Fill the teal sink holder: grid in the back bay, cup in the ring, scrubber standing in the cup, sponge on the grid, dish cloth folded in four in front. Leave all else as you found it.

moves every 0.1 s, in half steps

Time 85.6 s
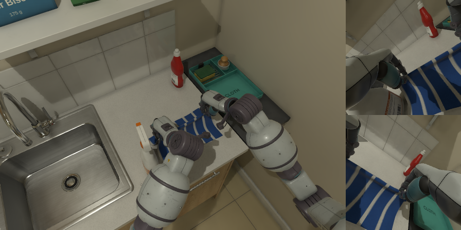C556 R531712401486597522446474580000t522550653i530567655m506562654e624726303 L485712370478596517554527420000t522447651i531429655m506434652e461713246

R485460557525492518500 L491462544525494518500i499515494
R485460557526494519500 L491460544525494518500e495484518
R483462556526494519500 L491462544525494518500e496484520
R483462556526494519500 L491462544526492519500e499484520
R485462557526494519500 L491464544525492518500
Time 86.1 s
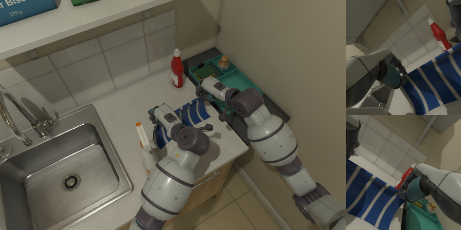C556 R526701416470587539447450569000t522550653i530567655m506562654e624725305 L482702382462586534553551432000t522447651i531429655m506434652e461709251

R485464555526494519500 L493462542525494518500
R487468548523494517500 L494470538521496516500
R493480531515496511500 L495482524514498512500
hold
hold
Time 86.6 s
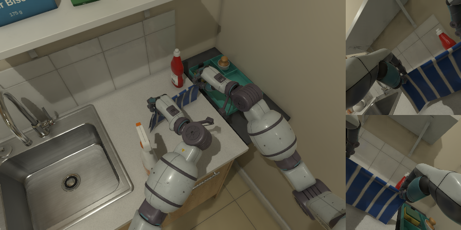C556 R523694426459576550451436559000t522550653i530567655m506562654e624724308 L480694390452576544549565442000t522447651i531429655m506434652e462707255

hold
hold
hold
hold
L499502501
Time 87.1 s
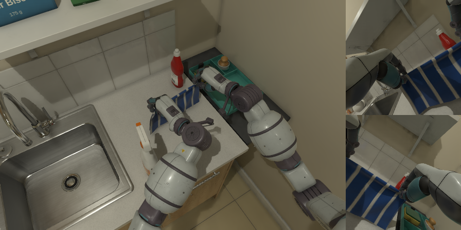C556 R523694425459576550451435558000t522550653i530567655m506562654e624724308 L480695390452575545548565442000t522447651i531429655m506434652e462707255

hold
hold
hold
hold
hold
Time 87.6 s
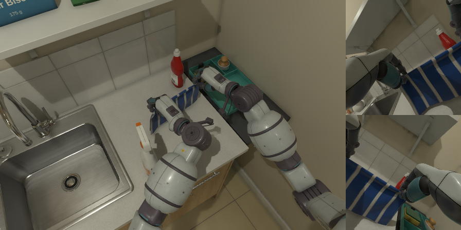C556 R523694425459576550451435558000t522550653i530567655m506562654e624724308 L480695390452575544548565442000t522447651i531429655m506434652e462707255

hold
hold
hold
hold
hold
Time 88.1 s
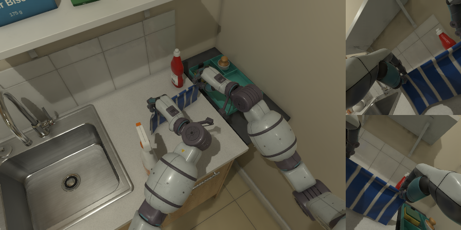C556 R523694425459576550451435558000t522550653i530567655m506562654e624724308 L480695390452575544548565442000t522447651i531429655m506434652e462707255

hold
hold
hold
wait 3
R510518488496500498500 L511516485497498497500
R521536473493498495500 L522536471493498495500
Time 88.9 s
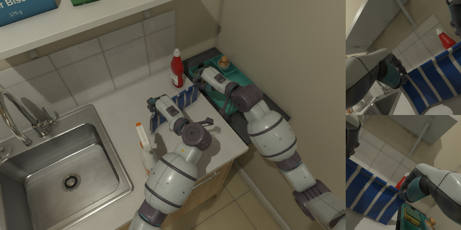C556 R523694425459576550451435558000t522550653i530567655m506562654e624724307 L480695390452575544548565442000t522447651i531429655m506434652e462707254

R534554458489498491500 L536554459489500491500e515528478
R540556452488500490500 L540556452488500490500e515528475
R543562449484500488500 L543562449485500487500e521528473
R542564451482500487500 L540566449482498487500e527530473
R542562454484500485500 L540562452482498487500e525528474
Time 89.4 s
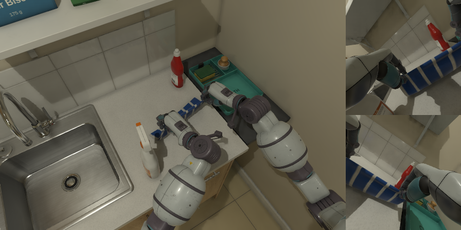C556 R532709414465584541446446565000t522550653i530567655m506562654e635725298 L489709378458583536554555436000t522447651i531429655m506434652e467715248

R539562454484500485500 L540562452482500487500
R537554455486500488500 L536554456486500488500
R534548458488500490500e530500467 L533548459488500490500
R531544463489500491500e525502469 L530544462489500491500
R527536470492500494500 L525536469492500494500
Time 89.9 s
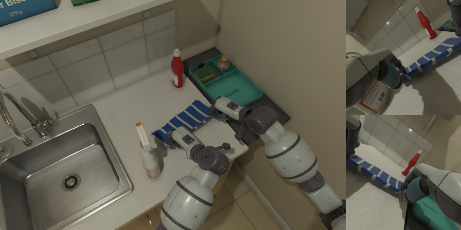C556 R543724401475592531441460570000t522550653i530567655m506562654e644726289 L500724366468591525559540430000t522447651i531429655m506434652e473721241

R516522482494500497500t501514494i500491496m500500498 L516524482t501493497i499509496m500498500
Rt500498498i500504499m500511500 L507508493t500507501i499498499m500491502
R500500500499500499500t500486500i500512500m500515500 Lt499517502i499491500m500487502
Rt500484500i500513500m500517501 Lt499518503i499490501m500489502
Rt500487501m500510501 L500502500499500499500i500492501
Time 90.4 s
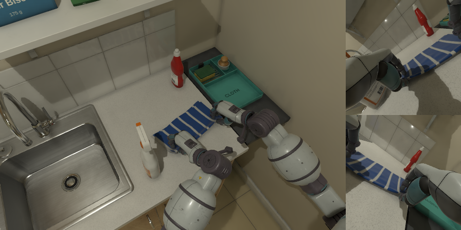C556 R545727399476593528441463571017t522540653i530577655m506576654e646726287 L502727363469592523560538429018t522460653i530422654m506422654e474723239

R500500500 L500500500
Ri500501500 Lt500502500m500499500
R501500499 L501500499
R512498486 L512498486t500502500
R524490473499500499500t499499501 L522492474e503504494
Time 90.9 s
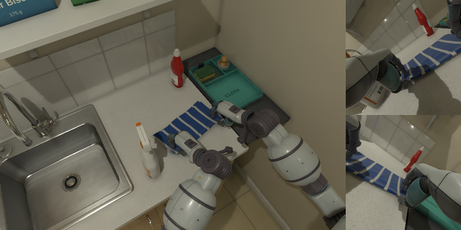C556 R546726398477593528440463571026t522535653i530581655m506581654e646725286 L502727363470593523560537429025t521465653i530419655m506419654e475723239

R524468470493500495500 L525472471494500497500t500501500i500501500e505498506
R512446481489504491500 L517450477490500493500e506492519
R488444492488518490500t500501500 L503442470488502490500t500499500e502492514
R468462497485536489500t500499499i500501500m500502500 L492450450486504488500e492498497
R449478495486552491500t500496499i500505500m500505500 L484462420488508490500e475508466
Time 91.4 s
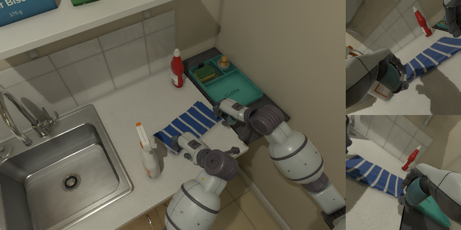C556 R547717394485596522448473581026t521535653i530581655m506581654e642726291 L506717354476596516561528426025t521465653i530420655m506419654e475723240

R442486493489562494500t500492500i500508500m500508500 L482472397492510491500e466516439
R440496490490566495500t500490500i500510500m500510500 L481486385492510491500e461520422
R441498492493568495500t500490500i500510500m500510500 L478486384493510493500e461516419
R441500495493570495500 L468488397492510491500e459510420
R439502496492570497500 L454490409491506490500e458506425
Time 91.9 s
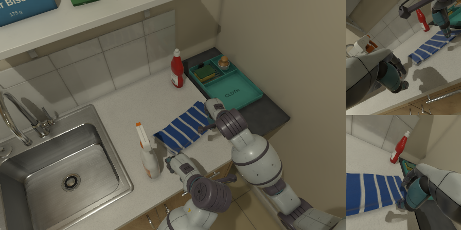C556 R534716392498598518498482598052t521522653i530595655m506595654e606733293 L501712327484598513555520419025t521465653i530420655m506419654e465726221

R439500496490570498500 L435490424488504487500e458498433
R439500496490568498500 L419490436486500485500e456492440
R441500495492568500500 L404490452486498485500
R442500496493568501500 L403490462486496485500
R445500496494566503500e355464490 L419492474489496488500
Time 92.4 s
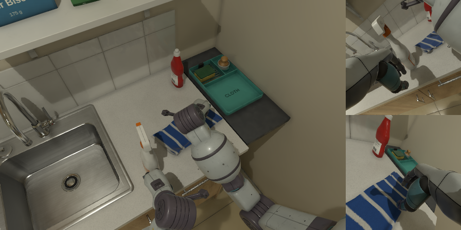C556 R521717390504600508554491584054t521521653i530596655m506596654e571729296 L482710311496600503556505417025t521465653i530420655m506419654e455725206

R449500498494560503500e340458465 L438494483492496491500
R462500494496542501500e373466462 L464498490
R479500495e437480479 L483498494
hold
L504496502500500500500
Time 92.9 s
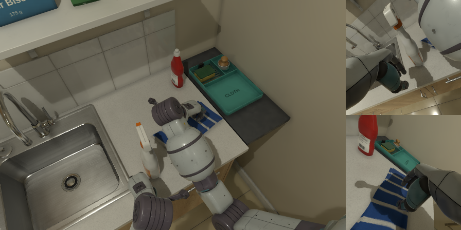C556 R513717389504600504577494564054t521521653i530596655m506596654e548723290 L473709308501600500558499418025t521465653i530420655m506419654e451723203

hold
L499502501
hold
hold
hold
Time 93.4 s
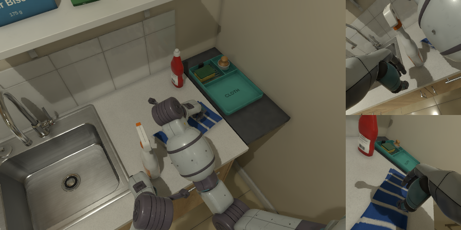C556 R513717390505600504576494564054t521521653i530596655m506596654e548723290 L473709309501600500558499418025t521465653i530420655m506419654e451723203

hold
hold
R501500501 L500500500
hold
hold
hold
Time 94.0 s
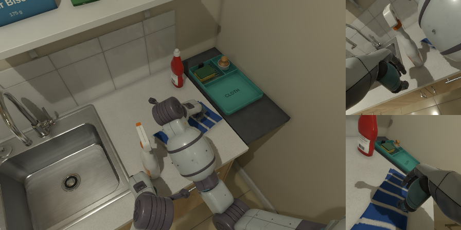C556 R513717390504600504576494564054t521521653i530596655m506596654e548723290 L473709309501600500558499418025t521465653i530420655m506419654e451723203

R496520501497500503500e510504505
R491542502494498505500e521508508
R490556504493498507500e529512508 L500500500
R491550502494498508500e531510510
R496538501e529508508
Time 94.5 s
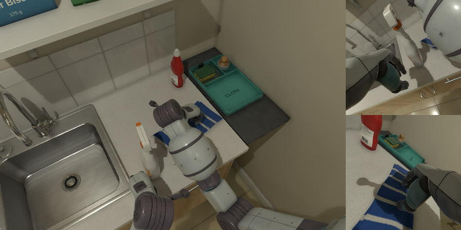C556 R511726390501600500576500565054t521521653i530596655m506596654e553725292 L473709309501600500558499418025t521465653i530420655m506419654e451724203

R497526500e522506507
R499512501e513504505
R500508500
hold
Rt501499500
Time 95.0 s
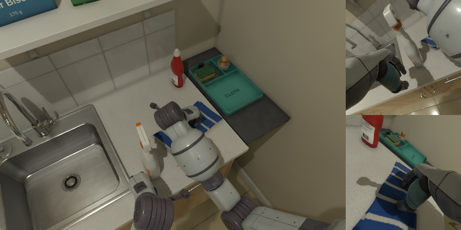C556 R511729390500600500576500565054t521521653i530596654m506595654e556726293 L474709308501600500558499418025t521465653i530420655m506419654e451724203

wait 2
Rt501500501
R497506500t500503500i500497500m500497500
R496506498t501507500i500496500m500498500
R493506495t501516498i500490499m500495499
R492506494499500501500t502523496i499485498m500493499
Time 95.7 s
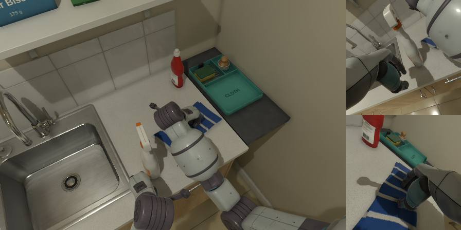C556 R511729390500600500576500565040t522531652i530590654m506592654e556726293 L474709308501600500558499418025t521465653i530420655m506419654e451724203

R492506494t502520496i499485498m500492499
R493504495t501514497i500488498m500492499e489498491
R495504494t500509498i500491498m500492499
R495502494t500507498i500493498m500493499
R495502494t500506498i500494499m500494499
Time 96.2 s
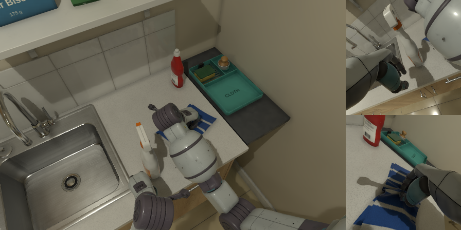C556 R509729388499600499576501565005t523551648i529573651m506579652e554726291 L473709308501600500558499418025t521465653i530420655m506419654e451723203

R493500495499500501500t500505499i500495500m500495500
R493500495i500496500m500496500
R493502495t500505499i500495499m500497500
R495502494t500507499i500494499m500496500
R495502494i500493498
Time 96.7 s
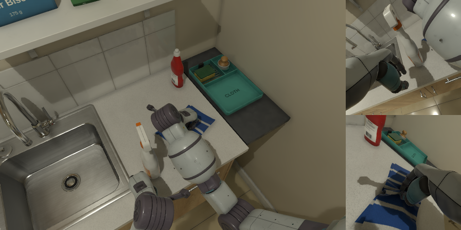C556 R508729387499600499576502565000t523553649i530572652m506573652e553725291 L473709308501600500558499418025t521465653i530420655m506419654e451723203

R495502494t501508498i500492498m500496500
R493504495t501509497i500491497m500496499e489498491
R493504495i500490497
R492504494m500497499
R496504496t501509497
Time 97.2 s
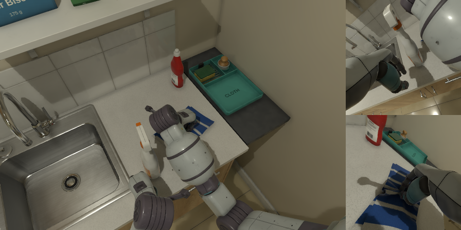C556 R506729386499600499576502565000t523553649i530571653m506570652e552725289 L473709308501600500558499418025t521465653i530420655m506419654e451723203

Rt501510497i499490497
Ri499489497m500498500
R500502500m500497500
Rt501511495i500488496
Rt501512495i500488496m500497499
Rt501513495m500497499
hold
Ri499488496
hold
Rm500497499
Ri500487495
R501494501t501514495e492498497
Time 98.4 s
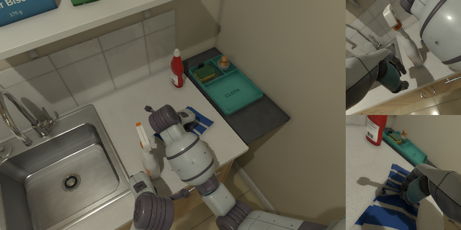C556 R506729386499600499576502565000t523552650i530570654m506568653e551725289 L473709308501600500558499418025t521465653i530420655m506419654e451723203

R507472505502500496500e480492496
R512450510506500492500m501497499e476488503
R519440518509500489500e482486513
R530448527509500489500e499490525
R544456541509500489500e521494541
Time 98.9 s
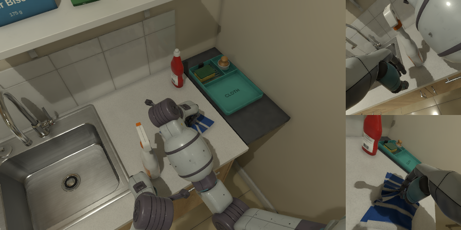C556 R511717390505600505575493565000t523553651i530570654m506568653e548723291 L473709308501600500558499418025t521465653i530420655m506419654e451724203

R553466555509500489500e539494554
R555476560507500490500e548494559
R555486566506500492500e546494553
R555494569504500496500e536492545
R555502572503502497500e528490539
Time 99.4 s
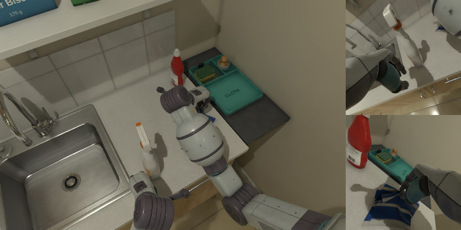C556 R525712407512599510575485565000t523553651i530570654m506568653e558721304 L473709309501600500558499418025t521465653i530420655m506419654e451724203

R555504572e525488539
R558508572500506500500e524486538
R562508571498510504500e520484539
R564508566498514507500e515480540
R567512561497514508500
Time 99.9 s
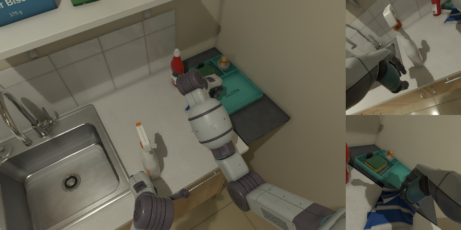C556 R540714424510599507580487559000t523553651i530570654m506568653e563717314 L473709309501600500558499418025t521465653i530420655m506419654e451723203

R568510557495514510500
R570510552494512511500
R570512547492508512500
R570514541491506514500
R571516538492504515500
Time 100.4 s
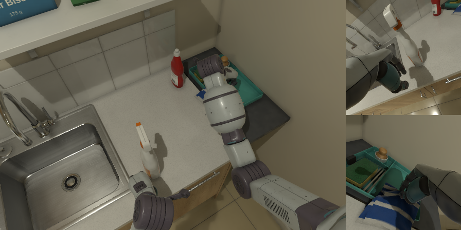C556 R557717436500600499585501552000t523553651i530570654m506568653e567712323 L473709309501600500558499418025t521465653i530420655m506419654e451724203

R565516535494502514500
R561516534495502510500
R555516531495502507500
R553518531
R551520529500500503500e533496516
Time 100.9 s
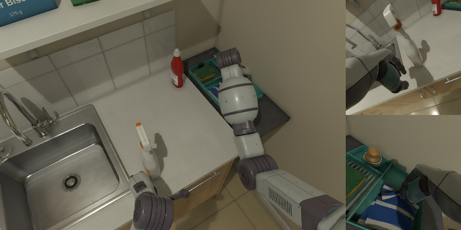C556 R571722444493600495586509551000t523553651i530570654m506568653e573709329 L473709309501600500558499418025t521465653i530420655m506419654e451724203

R547520527500500503500
R546518526500500503500
R535514520500500503500
R519508509 L500500500
R506502503
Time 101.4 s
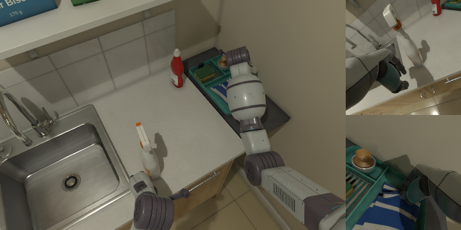C556 R579725449491599494585511551000t523553651i530570654m506568653e578708332 L474709309501600500558499418025t521465653i530420655m506419654e451724203

hold
hold
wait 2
Rt501512496i499488496
Rt500503499i500495498m500502500
Rt499491502i500503500m500507501
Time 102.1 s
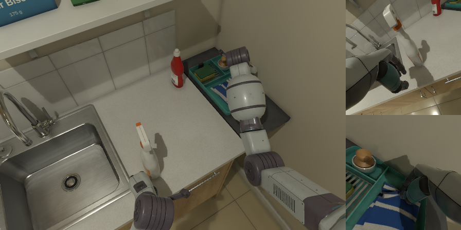C556 R579725449491599494585511551000t522552651i530571654m506568653e578708331 L474709309501600500558499418025t521465653i530420655m506419654e451724203

Rt499487502i500506500m499509501
Rt499486502i500507501
Rt500492501
Rt500498500i500501500
hold
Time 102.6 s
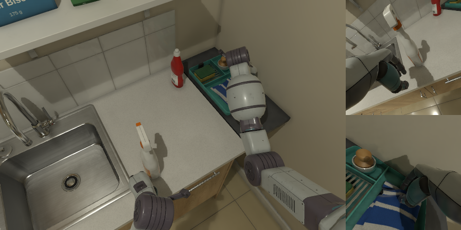C556 R579725449491599494585511551018t521539653i530577654m505577654e578708331 L474709309501600500558499418025t521465653i530420655m506419654e451724203

R499490499
R496470498503500494500
R494456497505494493500
R492458497506484492500
R493470495503474494500
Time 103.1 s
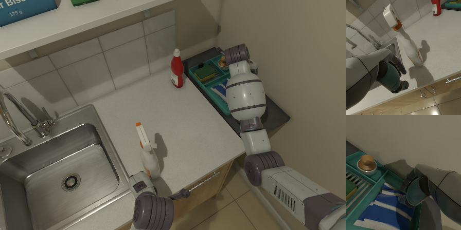C556 R578718448496600497582505557017t521539653i530577654m505577654e579708332 L473709309501600500558499418025t521465653i530420655m506419654e451723203

R493482495502464496500
R496488498501456499500
R494492500501450499500
R496492498503450500500
R494494497503448500500
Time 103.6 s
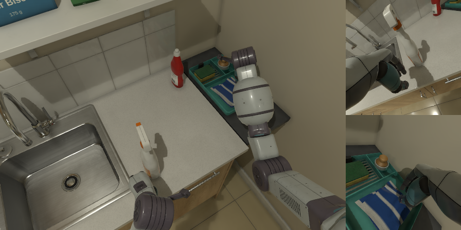C556 R577715448500600498554502584017t521539653i530577654m505577654e586712328 L474709309501600500558499418025t521465653i530420655m506419654e451724203

R494498497501448501500t500496500i500504500m500504500e547514486
R494498497501448501500t500492500i500508500m500508500
R496498498501448501500t500490500i500511500m500510500
R496500498501448501500t500489500i500511500m500511500
R496500498500448503500t500489500i500511500m500511500
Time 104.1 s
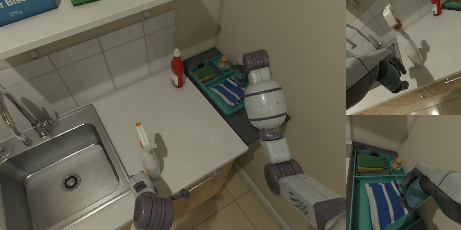C556 R575714447502600499511501599042t521527653i530589654m505589654e597715326 L474709309501600500558499418025t521465653i530420655m506419654e451723203

R494500497501450504500t500489500i500511500m501511500
R496504498501452504500t500488500i500511500m501511500
R496508498500456503500t500488500i500511500m500511500
R497516500500464503500t500488500i500511500m500511500
R500532500500480503500
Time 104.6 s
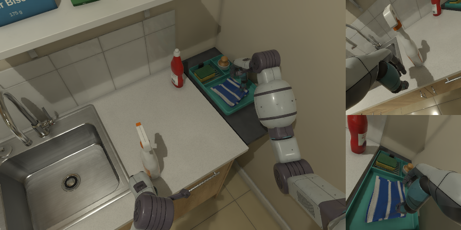C556 R574716447501600500474501597078t521509653i530607654m506607654e606714326 L474709309501600500558499418025t521465653i530420655m506419654e451723203

R501546499500492503500
R500550500
R500540500
R500524500500500500500
hold
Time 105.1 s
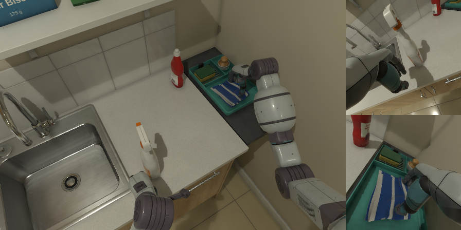C556 R574726447500600499473501596082t521507653i530609654m506609654e607717323 L474709309501600500558499418025t521465653i530420655m506419654e451723203

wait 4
R499500499
hold
hold
R499500501
hold
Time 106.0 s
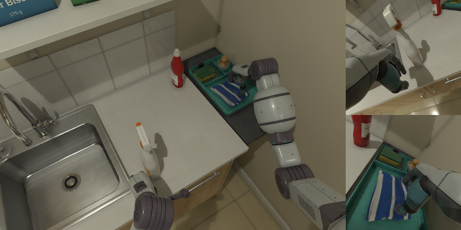C556 R574725446500600500473500596082t521507653i530609654m506609654e607717322 L474709308501600500558499418025t521465653i530420655m506419654e451723203

hold
hold
R500474500
R502446496
R504424478504500502500
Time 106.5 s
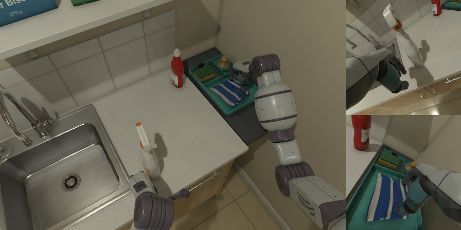C556 R574719446500600500473500596082t521507653i530609654m506609654e607716324 L473709309501600500558499418025t521465653i530420655m506419654e451723203

R506426451506500500500
R510436420510500502500t500496500i500504500m500504500
R514446400511500503500t500493500i500507500m500507500
R516458387511500503500t500492500i500508500m500508500
R515456386511500503500e517542427
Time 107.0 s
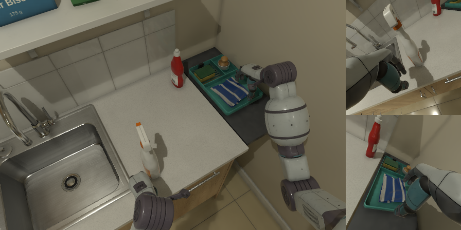C556 R577704424498599511473489596097t521499653i530617654m506617654e612723313 L474709308501600500558499418025t521465653i530420655m506419654e451723203

R516456387511500503500e514538430
R514458392510498505500e513534431
R513464401508498503500e514526441
R512470418507500502500
R508484452
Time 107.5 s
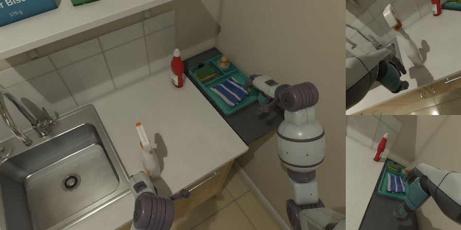C556 R580695401495598520473479594100t521498653i530618654m506618654e616731297 L474709308501600500558499418025t521465653i530420655m506419654e451723203

R504494483499500501500
R500500500
hold
R500502500500500500500
hold
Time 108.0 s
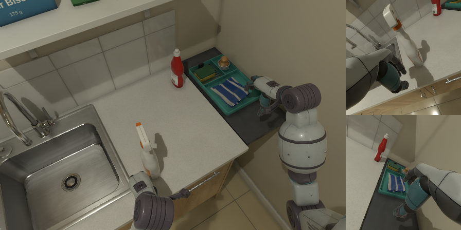C556 R580695400495598520473479594100t521498653i530618654m506618654e616731296 L474709309501600500558499418025t521465653i530420655m506419654e451723203

hold
R496512531497494497500t500505500i500496500m500496500
R492528565493486495500t500505501i500496501m500498501
R489540594490480493500t501512501i500492501m500496500
R490546604489478491500t500501500i500499500m500499500
